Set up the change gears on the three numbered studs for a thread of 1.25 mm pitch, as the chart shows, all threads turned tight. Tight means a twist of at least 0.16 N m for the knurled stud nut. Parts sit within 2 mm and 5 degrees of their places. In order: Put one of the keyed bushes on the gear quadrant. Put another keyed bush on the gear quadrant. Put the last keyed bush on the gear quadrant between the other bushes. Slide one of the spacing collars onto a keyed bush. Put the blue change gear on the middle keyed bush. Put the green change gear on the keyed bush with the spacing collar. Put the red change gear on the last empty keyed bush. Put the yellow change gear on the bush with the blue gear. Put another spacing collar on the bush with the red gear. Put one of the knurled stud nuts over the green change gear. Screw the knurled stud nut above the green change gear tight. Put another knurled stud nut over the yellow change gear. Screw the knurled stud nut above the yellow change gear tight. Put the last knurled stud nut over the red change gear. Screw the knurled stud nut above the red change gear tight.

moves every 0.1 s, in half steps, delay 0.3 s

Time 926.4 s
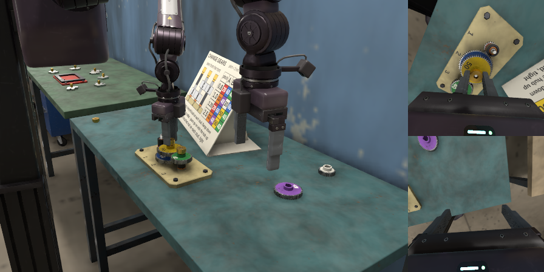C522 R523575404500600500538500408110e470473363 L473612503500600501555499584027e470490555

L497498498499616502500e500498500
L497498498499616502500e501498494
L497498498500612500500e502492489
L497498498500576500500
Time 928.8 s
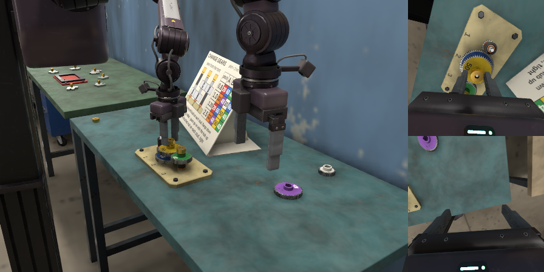C522 R523575404500600500538500408110e470473363 L473612502500600500547500588036e466504565

L497500501500388500500e490528508
L497498501500388500500
L497498501500388500500e496510502
L497500501501388498500e500502500
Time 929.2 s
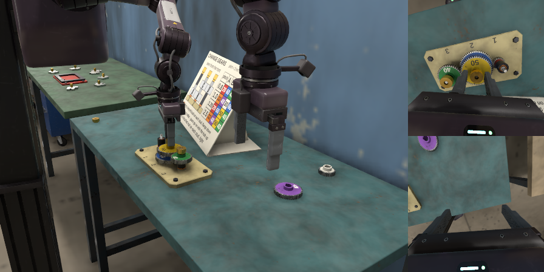C522 R523575404500600500538500408110e470473363 L473612502500600500463500593036e463512568

L497500501501386498500e503498495
L497500501500386500500e501502498
L497498501500388500500e502496501
L497498501500388500500e501500498
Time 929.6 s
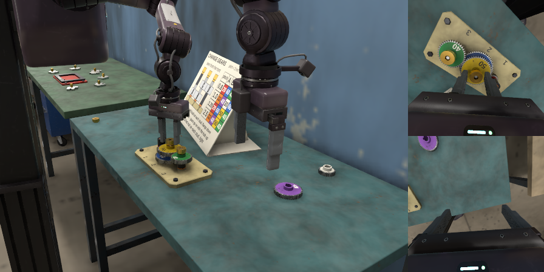C522 R523575404500600500538500408110e470473363 L473612502500600500405500531036e462515569

L497498501500388500500e500502500
L497500501500388500500e499504502
L497500501500388500500
L497500501500390500465e490522508
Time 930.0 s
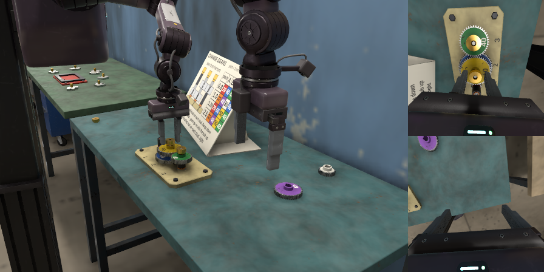C522 R523575404500600500538500408110e470473363 L473612502500600500415500447036e462515569

L499498502498426499500
L499498502500472500500
L497500501500494500500
hold
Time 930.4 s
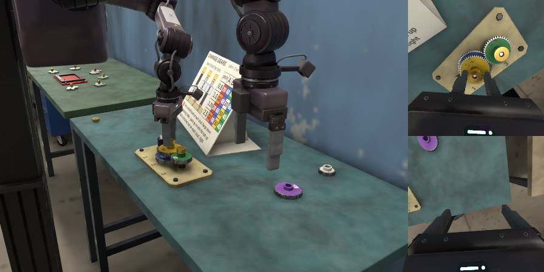C522 R523575404500600500538500408110e470473363 L473612502500600500480500402036e461518570

hold
L497500498500504500500
L495500497500540500500
L495500497498586499500
L497500498500610500500e514468492
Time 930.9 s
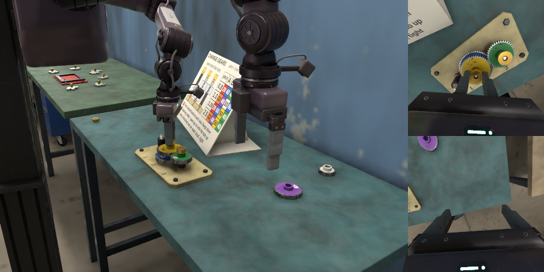C522 R523575404500600500538500408110e470473363 L473612503500600500487500401027e460518570

L497500498500616500500
L497500498500614500500
L497500498500614500500e515468483
L497500498499614502500
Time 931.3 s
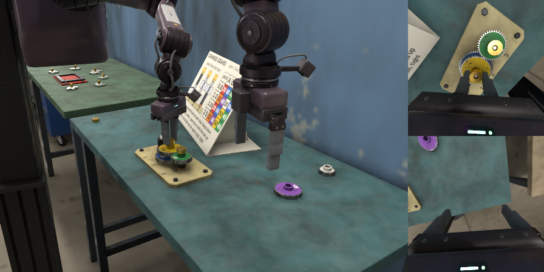C522 R523575404500600500538500408110e470473363 L473612503500600500438500422027e462514569

L497500498500616500500e514464481
L497500498500616500500
L497500498500614500500
L497500498500614500500e512462477
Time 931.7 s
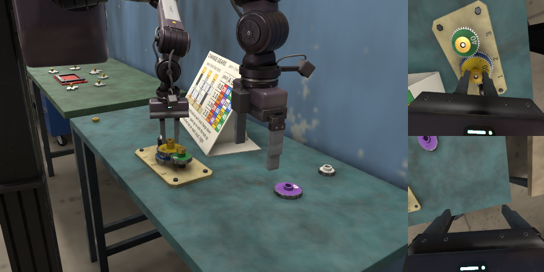C522 R523575404500600500538500408110e470473363 L473612503500600500400500497027e465507567

L497500498500614500500
L497500498500614500500
L497500498500614500500e510462469
L497500498500614500500
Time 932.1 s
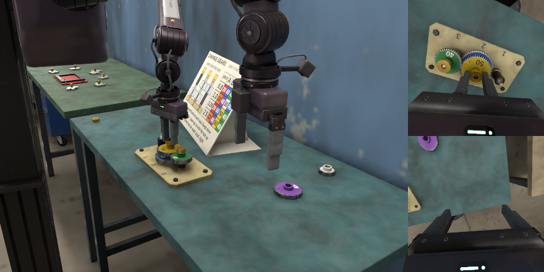C522 R523575404500600500538500408110e470473363 L473612503500600500434500575027e468499562

L497500498500614500500e505478480
L497500498500614500500e502492492
L497500498500614500500e501500498
L498500496500614500500e501500498
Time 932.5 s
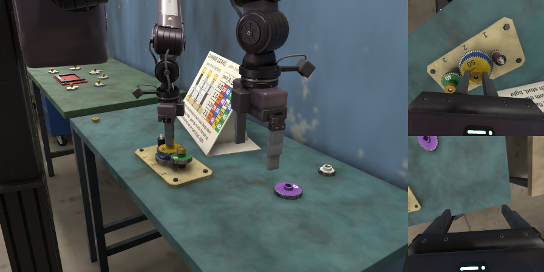C522 R523575404500600500538500408110e469473363 L473612503500600501515499599027e469491556

L498500496500614500500e502498492
L498500496500614500500e501502498
L498500496500614500500e501502498
L498500496499614502500e501496494
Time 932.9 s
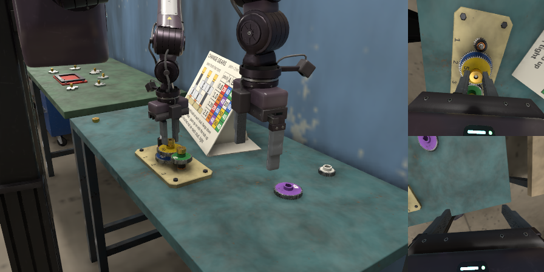C522 R523575404500600500538500408110e470473363 L473612503500600500585499552027e470490555

L498500496499610502500e500504500
L497500498500576500500
Le500506504
L495500497499506502500
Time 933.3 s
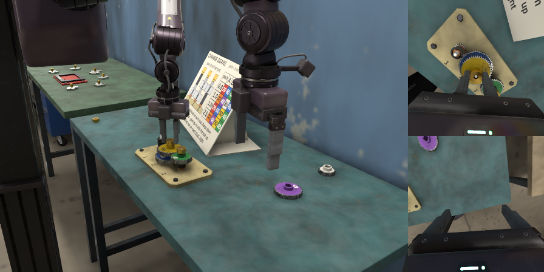C522 R523575404500600500538500408110e470473363 L473612503500600500595500468027e470489555

hold
hold
L495500497500500500510
L495500497500500500509
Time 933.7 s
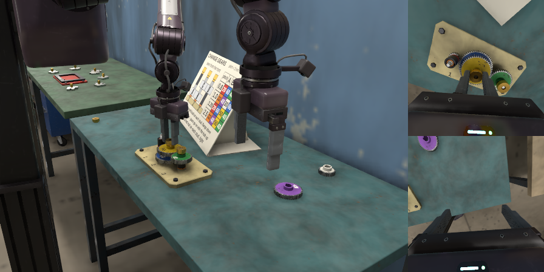C522 R523575404500600500538500408110e470473363 L473612503500600500579500439027e470490555

hold
hold
L498498499500496500500
L499498502498460499500
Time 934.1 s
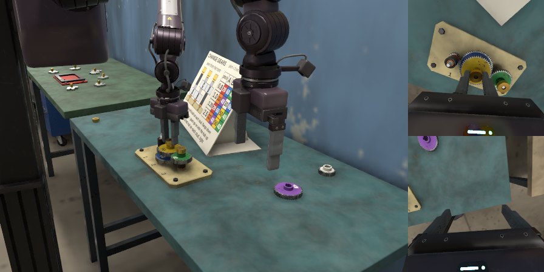C522 R523575404500600500538500408110e470473363 L473612503500600501579500438030e470490555

L498500503498414499500
L498500503500392500500
L497498501500388500500
L497498501500388500500
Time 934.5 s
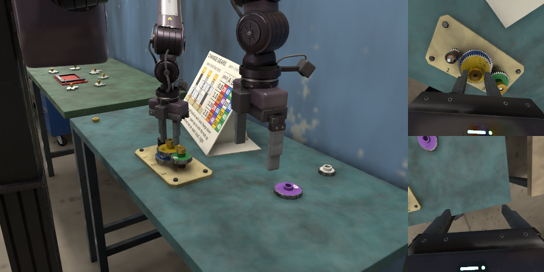C522 R523575404500600500538500408110e470473363 L473612502500600500591500458036e469491556

L497500501500388500500
L497500501500388500500e491534515
L497500501500388500500
L497500501501388498500
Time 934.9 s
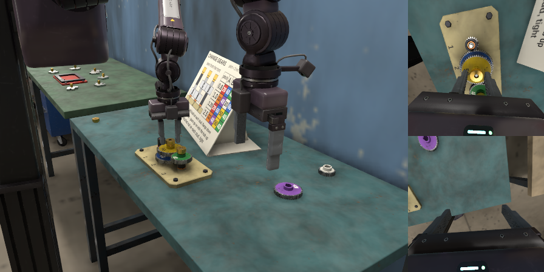C522 R523575404500600500538500408110e470473363 L473612502500600500591500541036e467500563

L497500501501386498500
L497498501500386500500e490530508
L497498501500388500500
L497500501501388498500
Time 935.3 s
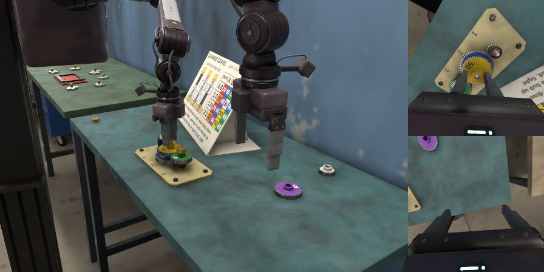C522 R523575404500600500538500408110e470473363 L473612502500600500527500596036e465508567

L496500502500388500500e497508501
L497500501500388500500
L497498501500388500500e501498498
L497500501500386500500e501498498
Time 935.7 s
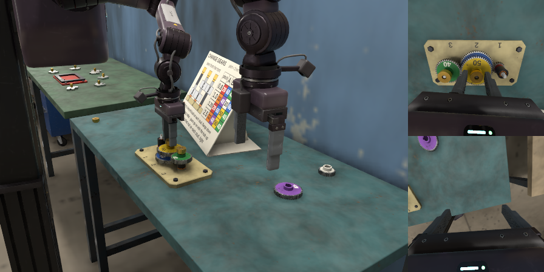C522 R523575404500600500538500408110e470473363 L473612502500600500443500582036e462515569

L499498502501388498500e502498497
L496500502500388500500e500502500
L497498501500388500500e502496501
L497498501500388500500e501500498
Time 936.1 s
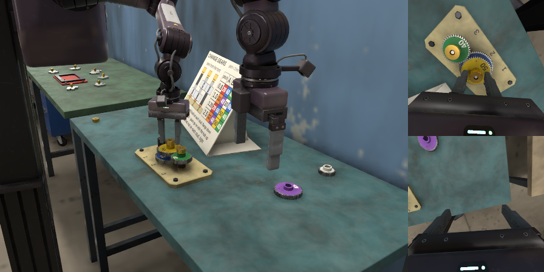C522 R523575404500600500538500408110e470473363 L473612502500600500400500510036e462515569

L497500501500386500500e499506497
L497500501500386500500e500502500
L497498501500390500465
L497498501500426500500
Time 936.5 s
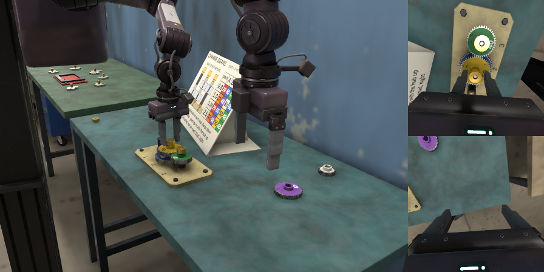C522 R523575404500600500538500408110e470473363 L473612502500600500428500430036e462515569

hold
hold
hold
L498500496498500499500
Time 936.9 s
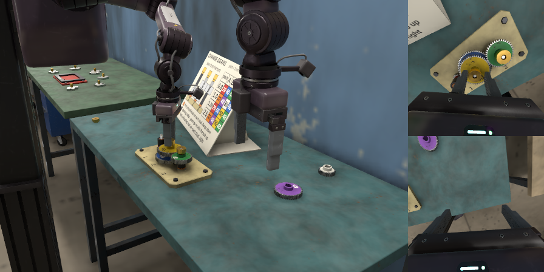C522 R523575404500600500538500408110e470473363 L473612502499600500486500401036e461517570

L498500496498502499500
L498500496498538499500e508484495
L497500498498586499500
L498500496498610499500
L498500496500614500500e514468488
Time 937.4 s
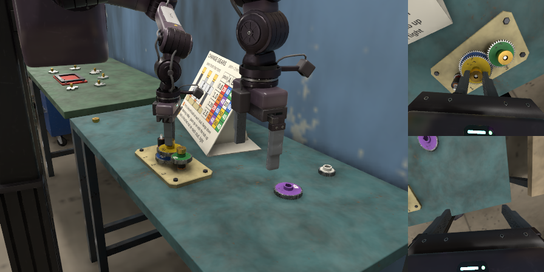C522 R523575404500600500538500408110e470473364 L473612503500600500486500401027e461517570

L498500496500614500500
L498500496499614502500
L498500496499614502500e513466482
L498500496498614499500
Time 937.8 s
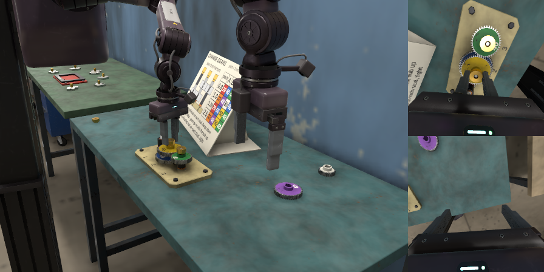C522 R523575404500600500538500408110e470473364 L473612503500600500423500437027e464511568

L498500496498614499500e512460479
L496500495500614500500
L495500497500614500500
L495500497499614502500
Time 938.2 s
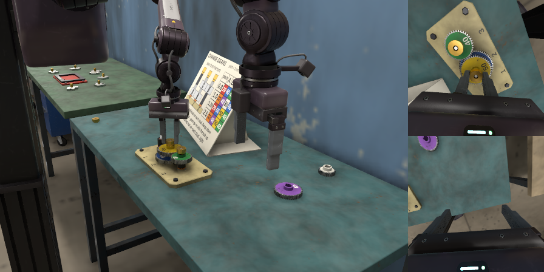C522 R523575404500600500538500408110e470473364 L473612503500600501402500518027e466504565

L495500497499616502500e510464469
L495500497499614502500
L495500497499614502500e505478480
L495500497500614500500e502494492
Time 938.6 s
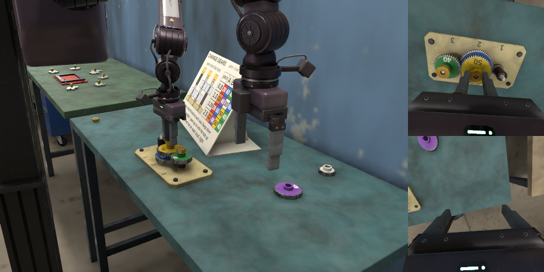C522 R523575404499600500538500408110e470473363 L473612503500600501450499587027e469496560

L497500498500614500500e501498498
L497500498499614502500e500502500
L497500498500596500500e501500498
L497500498500572500500
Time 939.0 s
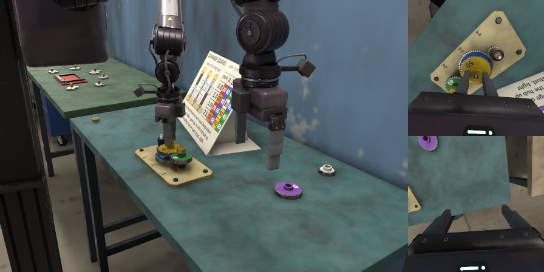C522 R523575404500600500538500408110e470473363 L473612503500600501534499594027e470490555

L497500498499560502500e501498498
L497500498499556502500e499506506
L497498498498538499500
L496498500498516499500
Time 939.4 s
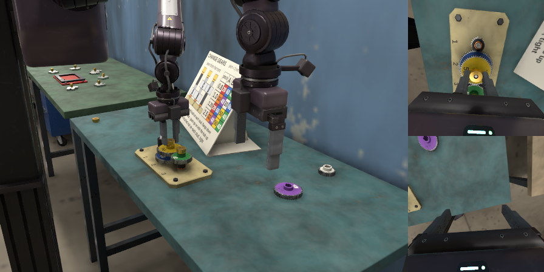C522 R523575404500600500538500408110e470473363 L473612503500600501587499549027e470490555

hold
hold
L496498502502502501514
hold
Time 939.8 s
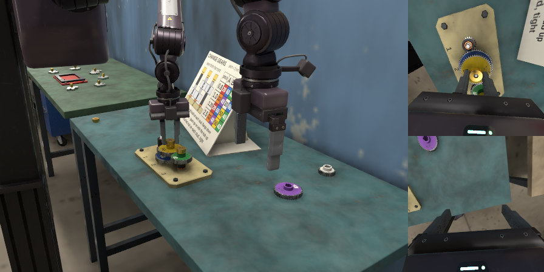C522 R523575404500600500538500408110e469473364 L473612502500600500597500524027e470490555

hold
hold
hold
L497500501
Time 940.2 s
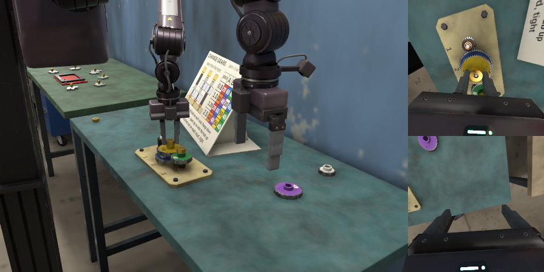C522 R523575404500600500538500408110e469473364 L473612502500600500597500523027e470490555

hold
hold
hold
hold
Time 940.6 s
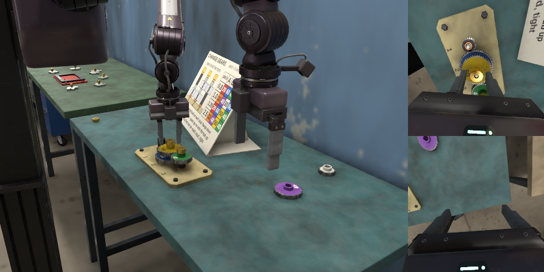C522 R523575404500600500538500408110e470473364 L473612502500600500597500523041e470490555

hold
L497500505
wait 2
L499474506498498499500
L497452517498496499500
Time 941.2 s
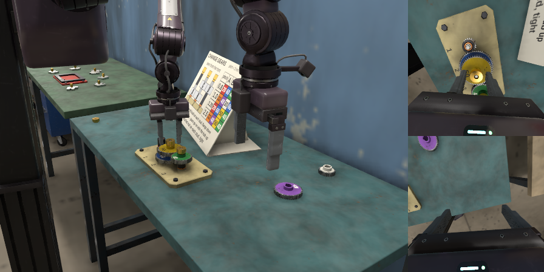C522 R523575404500600500538500408110e470473364 L473612503500600500597500523041e470490555

L495456555500486500500
L491472595500474500503e448494602
L489486615500468500500e424534632
L487498621500468500505e406550628
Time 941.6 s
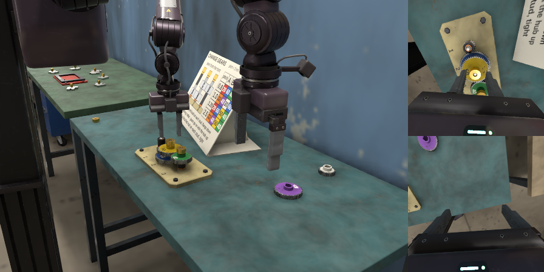C522 R523575404499600500538500408110e470473364 L473606506500600500597500525041e468486558

L488502624500468500500e398540606
L487500621500466500500e389536590
L482498618502466501500e388522572
L470500615502464501500e383522558
